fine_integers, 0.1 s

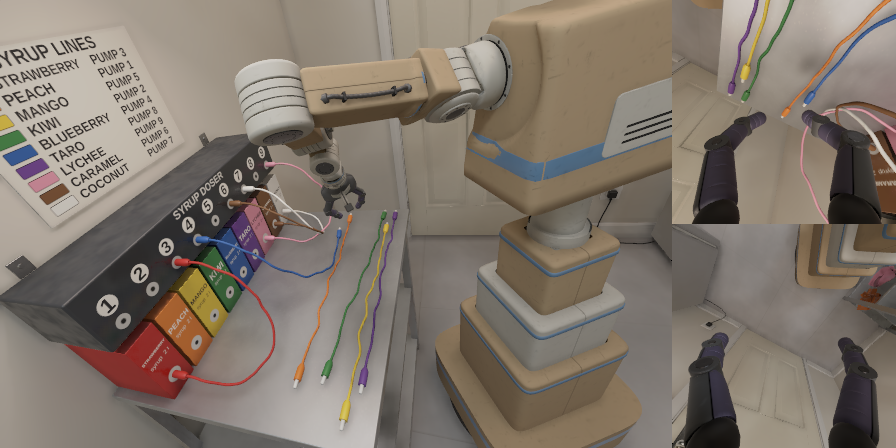R 272 -345 285, 0 0 -100, 0 100 0, 126, tips 0 -74 146, 0 74 147. L 250 452 134, 40 -17 -90, -2 98 -19, 42, tips 0 29 146, 0 -29 147. Base. Camera -477 569 609, 82 -8 -57, -25 -94 -22
27158,-34491,28495,-13,-31404,3,12610,0,-7439,14612,0,7363,14674,24960,45211,13403,-864,27233,-2588,4156,0,2925,14595,0,-2891,14679,0,0,0

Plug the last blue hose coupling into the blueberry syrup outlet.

27158,-34511,28481,-15,-31410,-2,12610,0,-7436,14613,0,7360,14675,26736,42627,9098,1122,26460,-2985,4136,0,2939,14599,0,-2862,14686,1,-4,-1
